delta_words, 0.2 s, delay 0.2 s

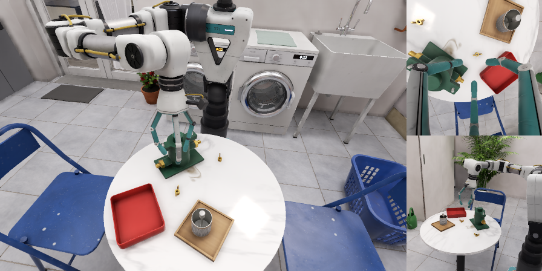R -65 437 419, 2 99 -16, -70 -10 -70, 58, tips 0 -35 199, 31 17 199, -30 17 199. Camera 594, 3 65 76, 100 -4 0

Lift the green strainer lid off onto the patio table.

R left 4 up 20 away 96 tipnear 6 cw 8 tipright 2 open 1t500500500i500500500m500501500
